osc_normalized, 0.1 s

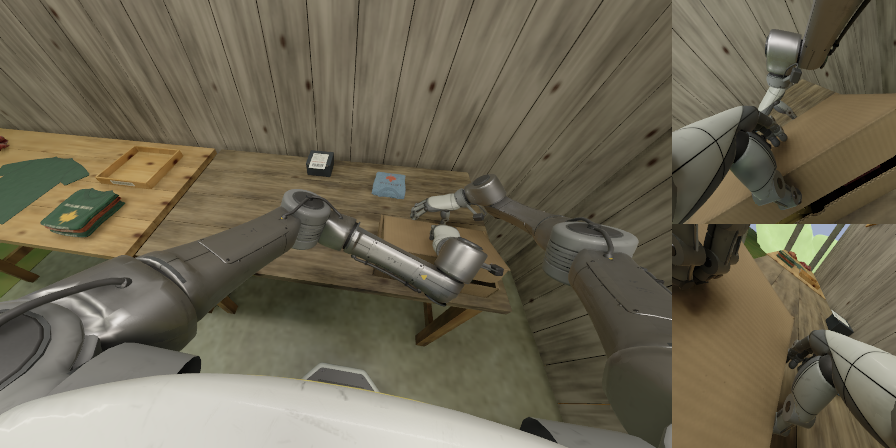R 715 -257 57, 0 5 -100, 18 98 5, 83, tips 10 1 134, 24 100 136, 7 100 135, -12 100 132. L 531 -254 144, 14 -10 -99, -99 8 -15, 74, tips 11 -5 134, 25 -95 135, 7 -95 135, -11 -96 131. Base. Head 9 52. Camera 131 9 735, 61 9 -79, 15 -99 0

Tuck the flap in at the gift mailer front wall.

[0.000, 0.000, 0.000, 0.000, 0.000, 0.000, -0.57, 0.000, 0.000, 0.000, 0.007, -0.004, -0.008, 0.000, 0.000, 0.000, 0.000, 0.000, 0.000, 0.004, 0.001, -0.005, -0.005, 0.006, -0.002, -0.13, 0.000, 0.000, 0.000, 0.000, 0.000, 0.000, 0.000, 0.000, 0.000, 0.000, 0.000, 0.000, 0.000, 0.000, 0.000, 0.000, 0.000]
